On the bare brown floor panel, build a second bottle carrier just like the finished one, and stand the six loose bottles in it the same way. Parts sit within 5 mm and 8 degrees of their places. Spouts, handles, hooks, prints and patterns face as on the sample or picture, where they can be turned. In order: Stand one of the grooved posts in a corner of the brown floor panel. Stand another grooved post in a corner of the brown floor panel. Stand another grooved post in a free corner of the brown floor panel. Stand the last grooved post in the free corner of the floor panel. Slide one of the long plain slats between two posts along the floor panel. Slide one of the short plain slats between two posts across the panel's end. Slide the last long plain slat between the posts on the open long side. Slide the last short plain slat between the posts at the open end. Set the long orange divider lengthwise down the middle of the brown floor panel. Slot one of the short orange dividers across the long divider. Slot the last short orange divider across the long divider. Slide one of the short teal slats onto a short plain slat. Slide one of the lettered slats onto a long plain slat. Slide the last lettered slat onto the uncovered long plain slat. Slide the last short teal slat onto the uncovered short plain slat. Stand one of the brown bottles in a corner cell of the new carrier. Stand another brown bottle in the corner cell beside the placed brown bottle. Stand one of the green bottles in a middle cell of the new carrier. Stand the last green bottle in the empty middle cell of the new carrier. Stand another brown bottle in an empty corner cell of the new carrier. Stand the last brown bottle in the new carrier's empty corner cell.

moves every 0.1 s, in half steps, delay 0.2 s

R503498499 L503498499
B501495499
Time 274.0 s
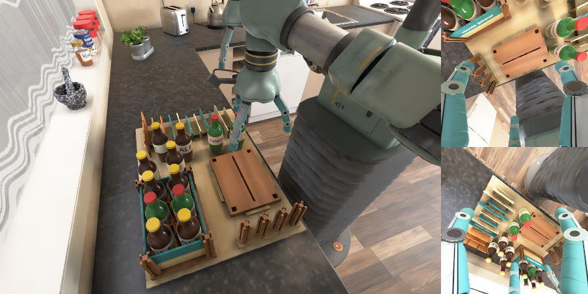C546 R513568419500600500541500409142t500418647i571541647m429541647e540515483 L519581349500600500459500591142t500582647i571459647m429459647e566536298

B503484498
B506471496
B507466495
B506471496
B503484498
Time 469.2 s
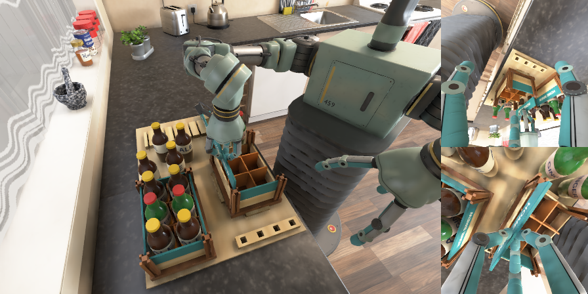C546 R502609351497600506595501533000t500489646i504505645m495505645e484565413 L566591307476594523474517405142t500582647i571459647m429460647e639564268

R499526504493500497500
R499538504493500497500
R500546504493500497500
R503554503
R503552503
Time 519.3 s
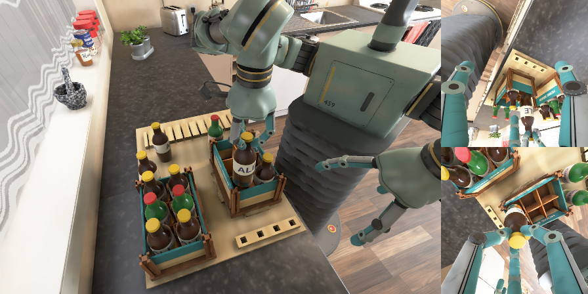C546 R515582337499600501566500575017t500486645i518510646m486508645e494545400 L566591307476594523474517405142t500582647i571459647m429460647e639564268

R500580506
R500588506
R502586507t501525485m533485475
R502566507
R502544505
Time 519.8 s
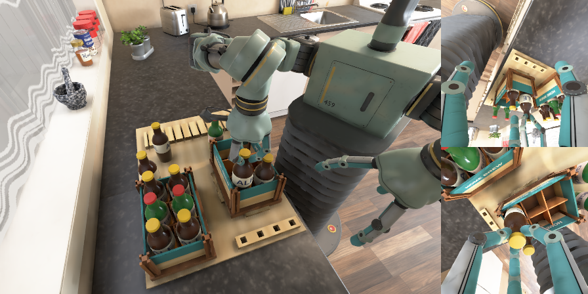C546 R514598337499600502564499577017t500486645i518510646m486508645e491556400 L566591307476594523474517405142t500582647i571459647m429460647e639564268

R502520505t501525485
Rt501525485
Rt501525485
Rt501525485
Rt501524485
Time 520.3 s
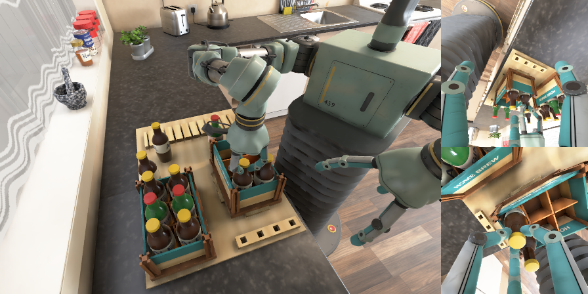C546 R515606338499600502564499577017t500486646i518510646m486508645e489563400 L566591307476594523474517405142t500582647i571459647m429460647e639564268

Rt501524485
Rt500491499i498499497m499501497
Rt500490497i509505499m493504498
Rt500491497i508505499
Rt500491499i510508500m493507498
R501500503t500497502i502502501m493505502
Rt500500503i498499501m496502503
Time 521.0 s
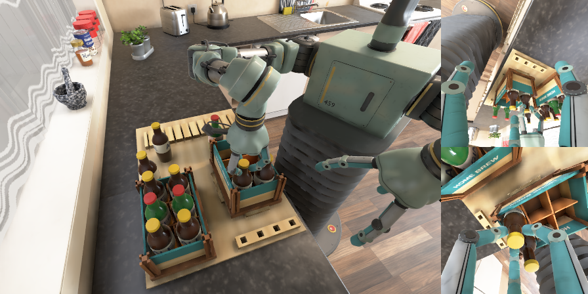C546 R515606338499600502564499577027t500479643i521511645m483510643e489564400 L566591307476594523474517405142t500582647i571459647m429460647e639564268

Rt500502503m499499503
Ri497498501
hold
hold
Rm501500501
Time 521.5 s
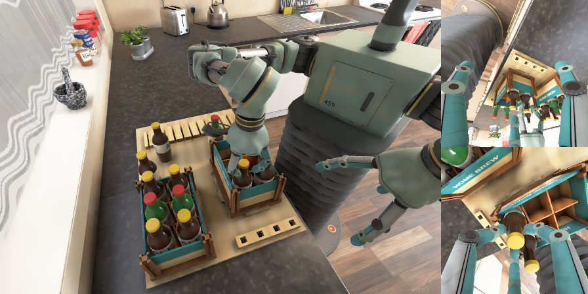C546 R515606338499600502564499577038t500475646i524514646m476514646e489564400 L566591307476594523474517405142t500582647i571459647m429460647e639564268

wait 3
R501482503t500491500i507504500m494504500
R500464504
R500432504
R502410511500504500500i502501500
R502410533500510500500
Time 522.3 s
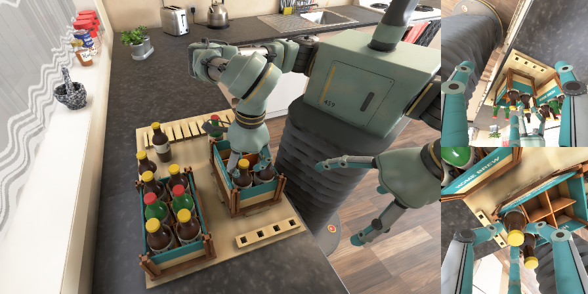C546 R515604338499600502564499577047t500468646i527516647m473516647e490562400 L566591307476594523474517405142t500582647i571459647m429460647e639564268

R501426563500520500500
R500456599498532499500e473494571
R498478628498542499500
R497492645498548499500e459522611
R499498652500550500500e464518619
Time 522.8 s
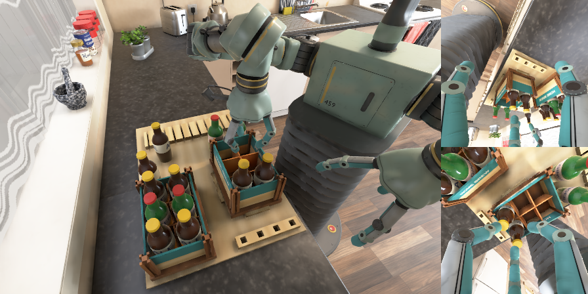C546 R515589345499600502571500570051t500466646i529517647m471517647e489552406 L566591307475594523473517405142t500582647i571459647m429460647e639564268

R501498653500552500500e474506627
R503500651500552500500e481508632
R502506649500552500500
R503518643500548500500
R501546618500540500500
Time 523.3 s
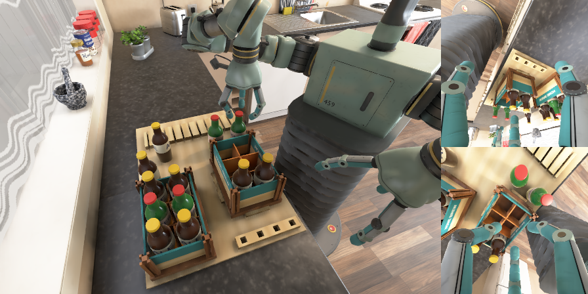C546 R514589374499600500591501542051t500466646i529517647m471517647e482555431 L566591307476594523474517405142t500582647i571459647m429460647e639564268

R501570591500530500500
R501574554501518498500
R500562528
R503536510
hold
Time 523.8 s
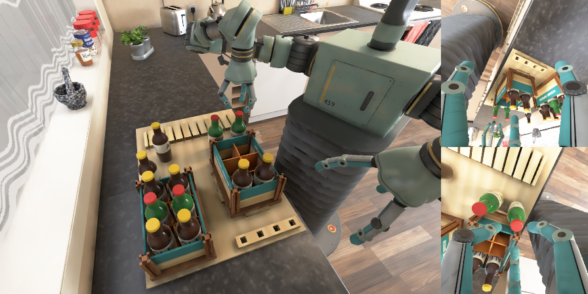C546 R514598397499600500599501516051t500466646i529517647m471517647e481565453 L565591307476594523474517405142t500582647i571459647m429460647e639564268

hold
hold
hold
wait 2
R502498501
R503498499
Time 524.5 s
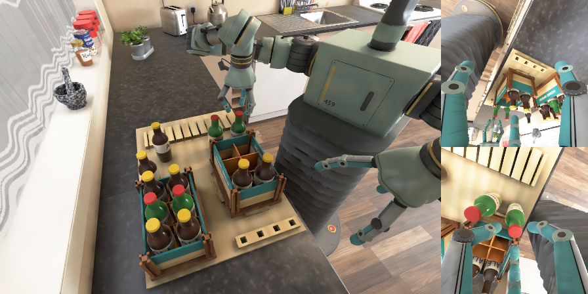C546 R514603398500600500599500515051t500466646i529517647m471517647e481569454 L565591307476594523474517405142t500582647i571459647m429460647e638564268

hold
R503498499
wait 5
R504514501500502500500t500505500i495497500m505497500
R504532500
R504544500502502501500t500505500i495497500m505497500
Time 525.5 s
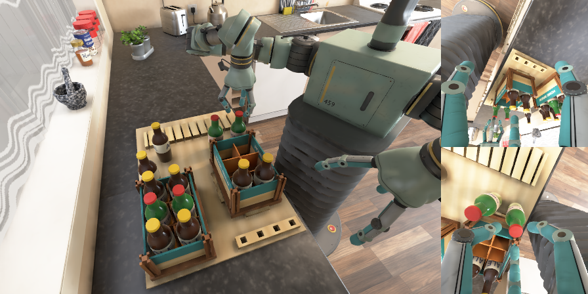C546 R514603398500600500599500515051t500466646i529517647m471517647e481569454 L565591307476594523474517405142t500582647i571459647m429460647e638564268

R502544501t500505501i495497500m505497500
R502530501t500504500i495497500m505497500
Rt500505500i495497500m505497500
Rt500506500i495497500m505497500
Ri495497500m505497500
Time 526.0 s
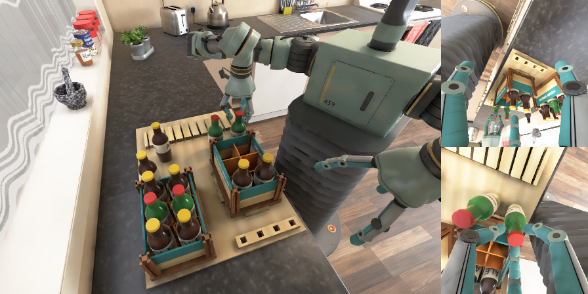C546 R515610397500600501599500514035t500474647i522513647m478513647e481573454 L565591307476594523474517405142t500582647i571459647m429460647e638564268

Rt500505500i495497500m505497500
Rt500506500i499500500m505496500
Rt500506500i500500499m501499499
Rt500501499i496498498m503498498
Rt500510494i481489490m517490490
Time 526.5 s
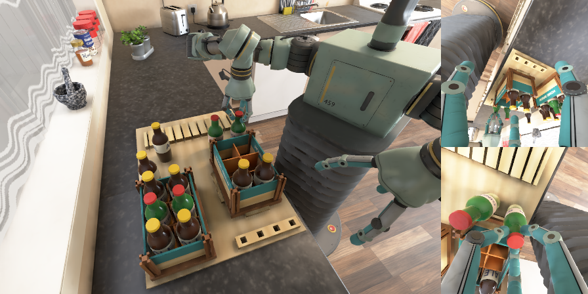C546 R515611397500600501599500514022t500482647i518510648m484509648e481574454 L566591307476594523474517405142t500582647i571459647m429460647e638564268

Rt500521488i469482480m529483480
Rt500528482i463479470m536480470
Ri464480471m536481471
hold
Rt500526483
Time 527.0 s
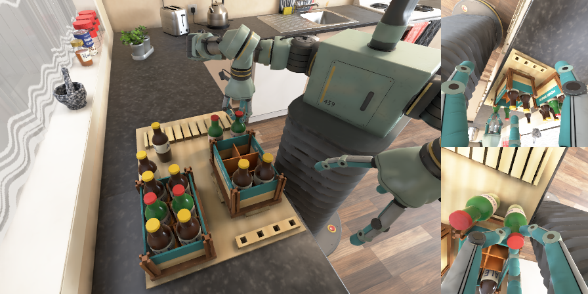C546 R515611397500600501599500514018t500485646i516509646m485508646e481574454 L565591307476594523474517405142t500582647i571459647m429460647e638564268

R504488501i463481471
R504472501
R504442501
R502404501
R503370497499498502500
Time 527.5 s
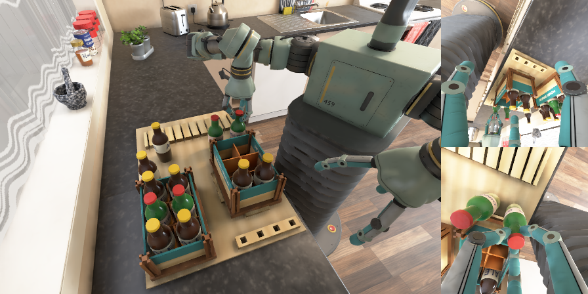C546 R515610397500600501599500514018t500485645i516509647m485508646e481573454 L565591307476594523474517405142t500582647i571459647m429460647e638564268

R507352492500492500500
R512352481500480500500e521382474
R515364467500468500500e526384467
R517392457500458500500e528396466
R518428449500452500500e522424459
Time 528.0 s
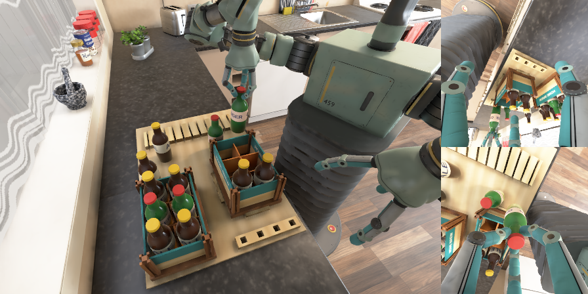C546 R515585396500600501598500520018t500485645i516509647m485508646e482557451 L565591307476594523474517405142t500582647i571459647m429460647e638564268

R518462447500450500500e515450455
R517482446500448500500
R517492446500448500500
R517496446500448500500t500525484m536482471
R518496447498448499500
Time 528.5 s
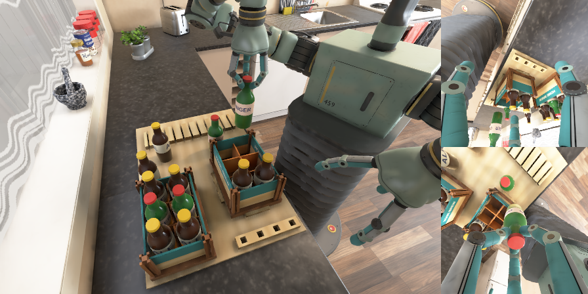C546 R518573385500600501586500551018t500485645i516509647m485508646e487541442 L565591307476594523474517405142t500582647i571459647m429460647e638564268

R518496447498448499500
R518496447498446499500
R518496449500446500500
R518496447500446500500
R518496449500448500500
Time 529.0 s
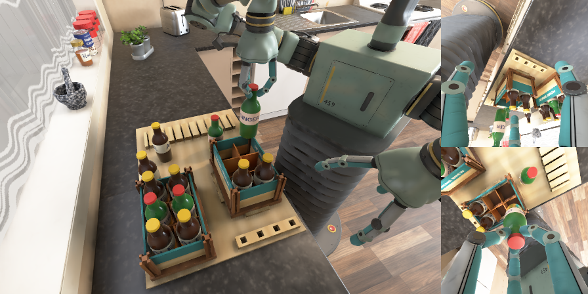C546 R521573374500600501561500579018t500485645i516509647m485508646e488538432 L566591307476594523474517405142t500582647i571459647m429460647e638564268

R517496446499448502500
R516496448499448502500
R516504453498452499500
R513518460498458499500
R511532472498470499500i462482471m537482471
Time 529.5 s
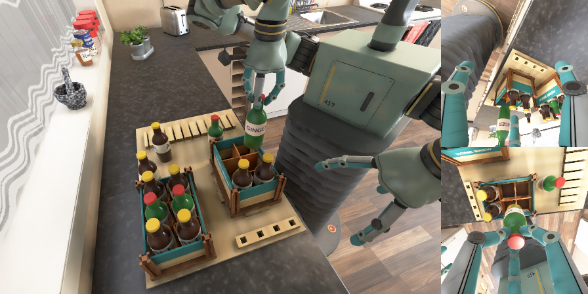C546 R524573363499600501528500596018t500485645i516509647m485508646e491535422 L566591307476594523474517405142t500582647i571459647m429460647e638564268

R507540483500482500500
R504534495
R502520501
hold
hold
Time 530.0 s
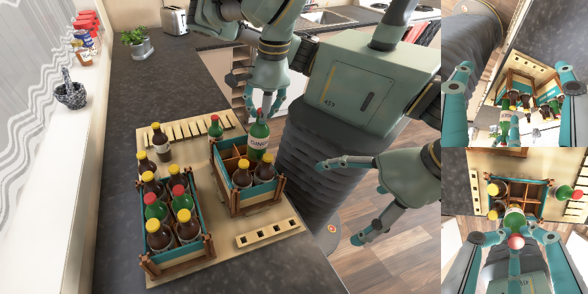C546 R526580357500600501511499599018t500485645i516509647m485509647e491538416 L566591307476594523474517405142t500582647i571459647m429460647e639564268

hold
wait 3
R500496504t500525485m538483470
hold
hold
hold
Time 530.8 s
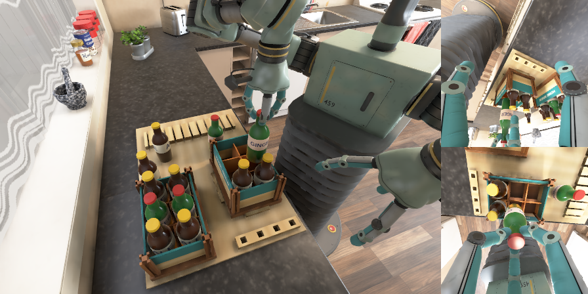C546 R526581357500600501511499599018t500485645i516509647m485509647e491539415 L566591307476594523474517405142t500582647i571459647m429460647e639564268

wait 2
R500496504502504501500
R502496507504508500500
R502504507
R502516507
R500532504500502500500
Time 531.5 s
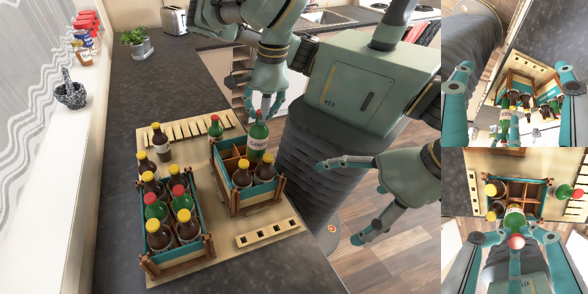C546 R526581358500600502514498599018t500486645i517509647m486509647e491539415 L566591307476594523474517405142t500582647i571459647m429460647e639564268

R500546504
R499564502
R499580504
R497588501t500524485i462482470e478574491
R497586503e481570493
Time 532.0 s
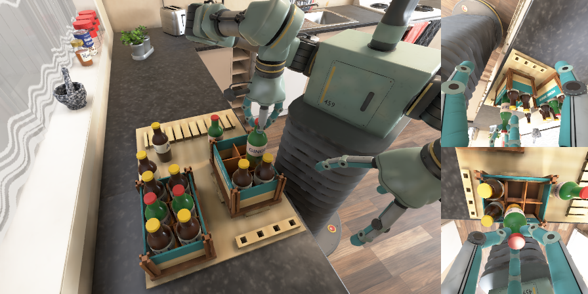C546 R526590358500600502515498599018t500486645i517509647m486509647e489544415 L566591307476594523474517405142t500582647i571459647m429460647e639564268

R499566502
R501544503
R503520503
hold
Rt500523486
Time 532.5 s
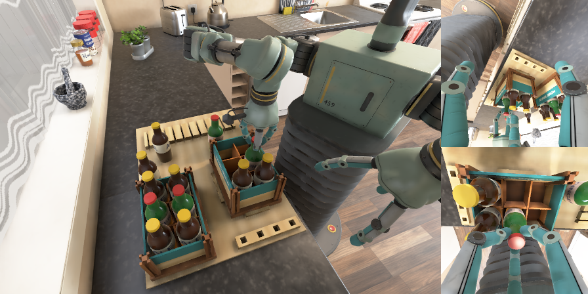C546 R525605358500600502515498599018t500486645i517510647m486509647e486556414 L565591307476594523474517405142t500582647i571459647m429460647e639564268

hold
hold
Rt500506495i477490486m522491486
Rt500486499i508505499m493504498
Rt500489498m493505499
Rt500487498i507506498m493506498
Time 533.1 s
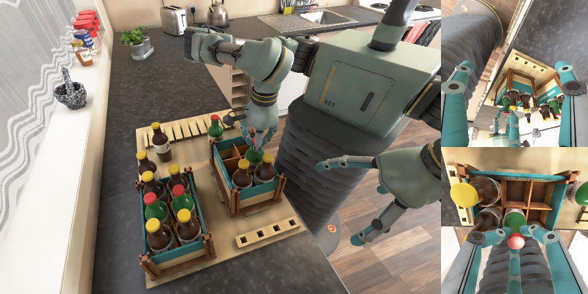C546 R525606358500600502515498599018t500485645i517509647m485509647e485557414 L566591307476594523474517405142t500582647i571459647m429460647e639564268

R501500503t500497501i506504500m492506501
Rt500502502i501501501m496502501
R499500502t500504503i499499502m499500502
Rt500503502m501498501
hold
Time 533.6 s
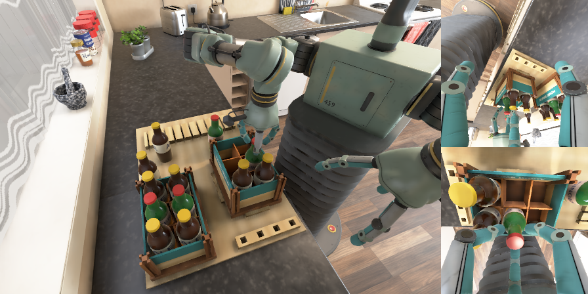C546 R525606358500600502515498599040t500473645i525515646m476515646e485557414 L566591307476594523474517405142t500582647i571459647m429460647e639564268

hold
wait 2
R501484503t500491500i506504500m494504500
R501466503
R500434504i505503500
R496414509500502500500t500497500
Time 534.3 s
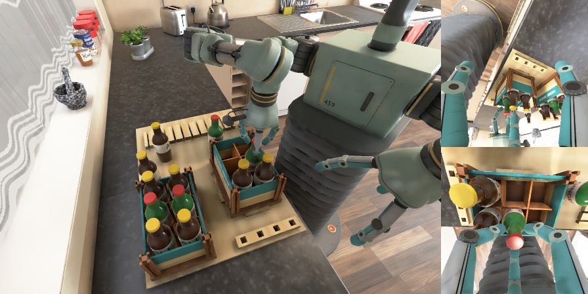C546 R525605358500600502515498599043t500471647i526515647m474515646e485557414 L566591307476594523474517405142t500582647i571459647m429460647e638564268

R484414524500506500500
R466434545500514500500
R440460571497522501500
R419480593497530501500
R408492606497534501500
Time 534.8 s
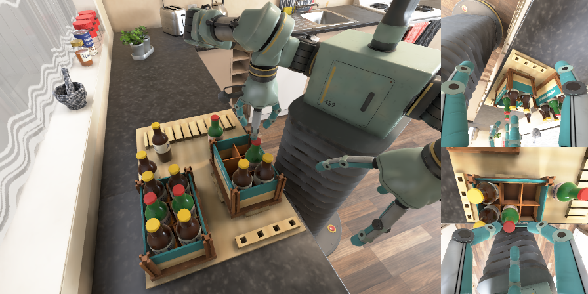C546 R522591362500600502519498598051t500466647i529517647m471517646e487547418 L566591307476594523473517405142t500582647i571459647m429460647e638564268

R403498611498536499500
R406506609498534499500
R411516603497534501500
R429540584499528502500
R448564563499520502500
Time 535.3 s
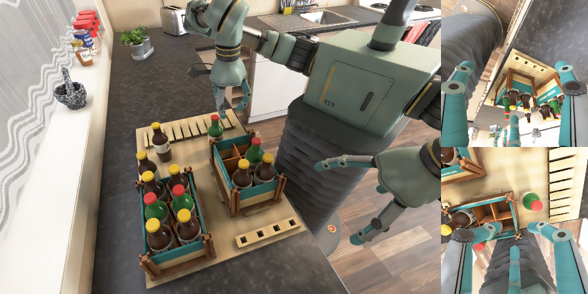C546 R503590382500600500541500591051t500466647i529517647m471517646e484549445 L565591307476594523474517405142t500582647i571459647m429460647e639564268

R471570536
R486560518502506501500
R498534506
hold
hold
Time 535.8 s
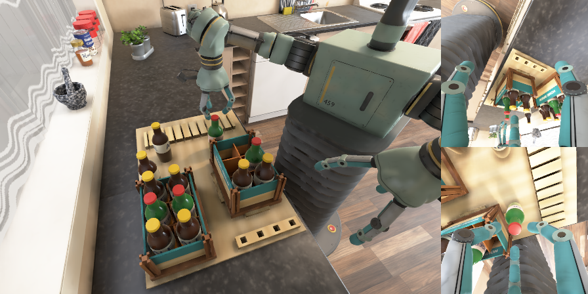C546 R494602393500600500552500586051t500466647i529517647m471517646e484558461 L565591307476594523474517405142t500582647i571459647m429460647e638564268

R504498501
hold
hold
R502498501
hold
R503498499
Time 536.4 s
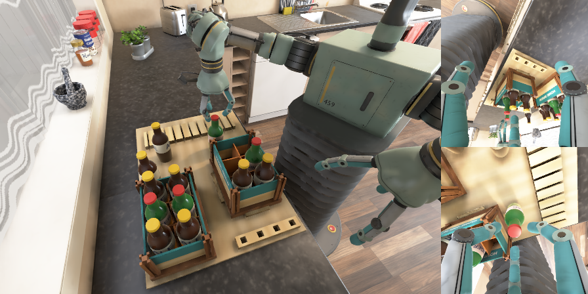C546 R494603393500600500552500585051t500466647i529517647m471517646e484559461 L565591307476594523474517405142t500582647i571459647m429460647e638564268

hold
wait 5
R504512500t500505500i495497500m504497500
R505528498
R504542500t500505500
R504542500t500505500i495497500m504498500
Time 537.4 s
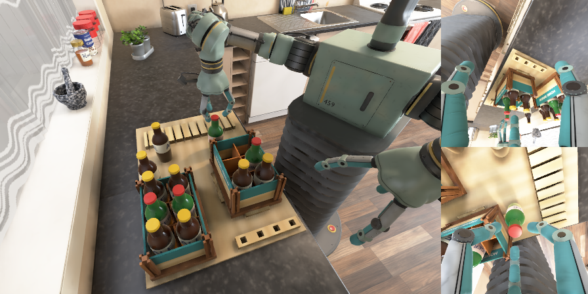C546 R494604392500600500552500585050t500467647i528517647m472517646e484559460 L565591307476594523474517405142t500582647i571459647m429460647e638564268

R504530501498500499500t500505500i495497500m504498500
Rt500505500i495497500m504498500
Rt500505500i495497500m504498500
R502498501t500505500i495497500m504498500
Rt500505500i499499499m504498500
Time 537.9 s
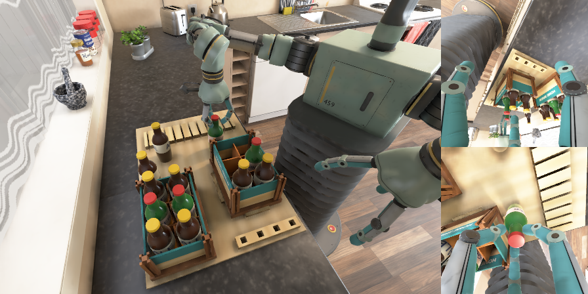C546 R494611392500600500552500585035t500475647i521513647m477513646e483563461 L565591307476594523474517405142t500582647i571459647m429460647e638564268

Rt500505500i500500499m504498500
Rt500505500m504498500
Rt500505500m504498500
Rt500500499m504497500
Rt500505497i493496497m506496497
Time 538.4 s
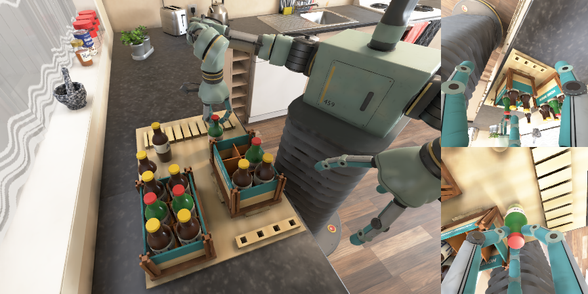C546 R494611392500600500552500585023t500483647i519511647m483510646e483563461 L565591307476594523474517405142t500582647i571459647m429460647e638564268

Rt500517491i479488488m518488488
Rt500526485i469482478m528483478
Ri470483479
Ri470482479m528484479
Ri469481478m528484478
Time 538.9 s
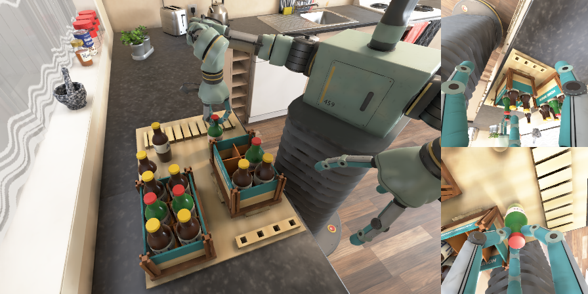C546 R494611392500600500552500585018t500486646i518511646m486508646e483563461 L565591307476594523474517405142t500582647i571459647m429460647e638564268

hold
R504494501
hold
Rt500525485i469481477m530484477
hold
hold
